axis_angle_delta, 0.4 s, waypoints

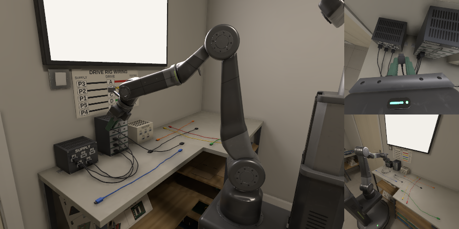R 613 149 188, 55 18 -82, 32 -95 0, 19. Base. Camera -85 652 459, 56 -79 -25, -81 -59 2

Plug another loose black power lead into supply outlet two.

position: 0.8 8.0 -9.8; rotation: -0.05 0.33 -0.94 15.1; gripper: 0.0
base: 0.0 0.0 0.0
